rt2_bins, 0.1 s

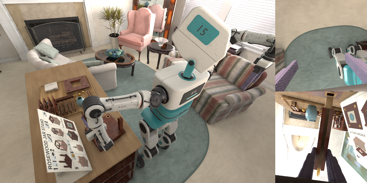R -218 -570 977, -99 -17 0, 17 -99 0, 25. L 298 324 1267, 0 0 -100, 0 -100 0, 128. Base. Camera 398 -613 1716, -59 46 -67, 57 82 6

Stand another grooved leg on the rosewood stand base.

0 128 128 126 127 127 127 254 128 128 128 128 128 128 0 128 128 128
